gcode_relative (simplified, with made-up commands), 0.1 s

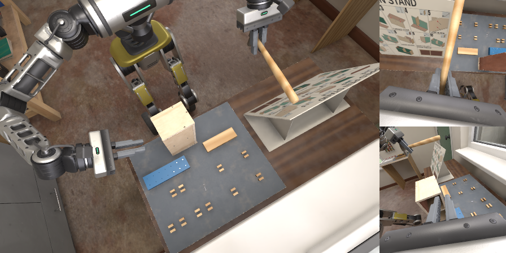R 475 -229 284, 25 87 -42, 96 -28 0, 12. L 429 225 318, 39 -8 -92, -26 -97 -3, 12. Base. Camera 684 -163 806, -32 15 -94, 56 83 -6

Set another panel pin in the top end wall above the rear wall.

T2 G91 G1 X0.0 Y0.0 Z0.0 A0.0 B0.0 C0.0 S0.0
M100 (base) 1.8 0.0 0.2
